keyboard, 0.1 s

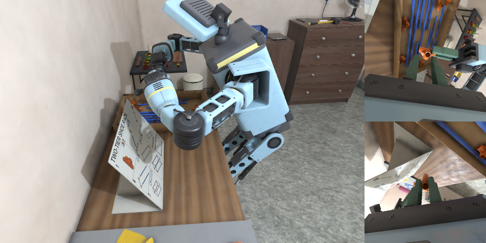R -136 560 1098, 3 70 -71, 67 51 53, 15. L -132 527 1022, -3 70 71, -3 -71 70, 26. Base. Camera 770, -2 55 83, 100 3 0

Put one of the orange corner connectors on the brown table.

R> x15 B -1 4 0.0
